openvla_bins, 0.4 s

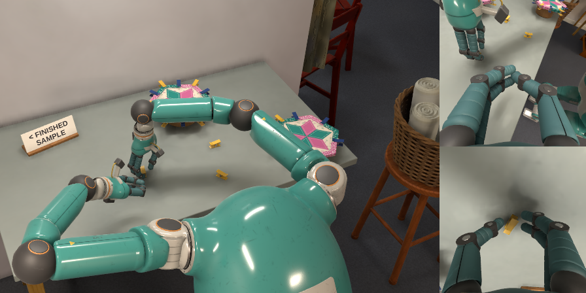R -237 73 1918, -5 75 66, -65 48 -59, 28, tips 0 -23 146, 12 22 147, -12 21 146. L -230 117 1742, 53 4 85, 79 34 -51, 0, tips 0 5 145, 12 -3 146, -12 -3 146. Base. Camera 2182, 5 -74 -67

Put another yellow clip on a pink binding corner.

127 137 135 128 127 127 57 128 128 128 128 128 128 128 128 128 128 128 128 128 128 128 1 128 128 128 128 128 128 128 128 128 128 128 128
